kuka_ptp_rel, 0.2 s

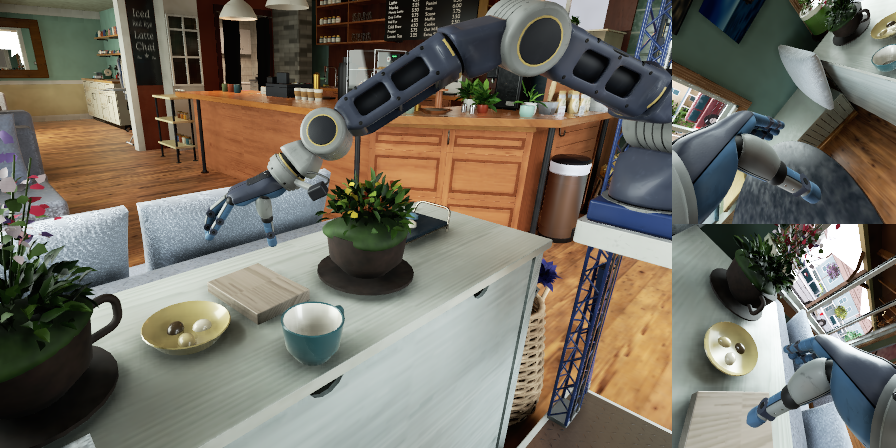R joints 26 64 -14 61 40 9 -32, 846 -544 146, 13 -16 -98, 83 -51 20, 81, tips 13 -10 103, 18 89 104, 3 90 105, -11 90 102. L joints -22 1 1 118 -29 29 44, 624 -11 379, 0 0 -100, -100 0 0, 81, tips 13 10 103, 18 -89 104, 3 -89 105, -11 -90 102. Torso joints 611. Camera 1159 30 408, -63 -69 -35, -74 67 2

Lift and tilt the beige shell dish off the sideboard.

R: PTP_REL {A1 -2.24, A2 3.69, A3 0.67, A4 -3.01, A5 1.48, A6 -4.04, A7 2.47}
